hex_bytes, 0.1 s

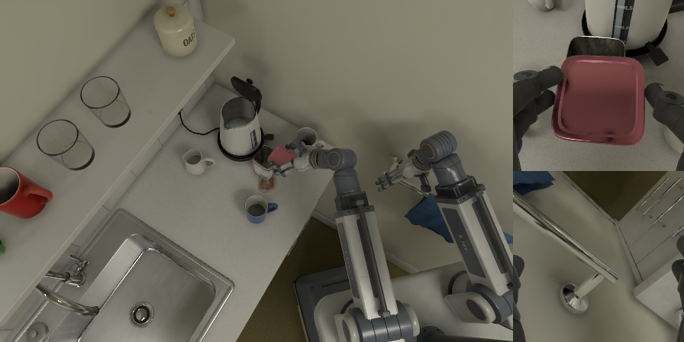R 463 1055 401, 0 100 0, -97 0 -23, 126, tips 0 -75 146, 12 74 147, -12 74 147. L 80 1068 487, -63 70 35, 55 8 83, 74, tips 0 49 145, 12 -38 146, -12 -46 147. Camera 2137, 0 93 38, 100 0 0

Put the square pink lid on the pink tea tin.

8008008008008008000008008008008008008008008008008257F584780B82A81B8A98007F3800800800800800800800
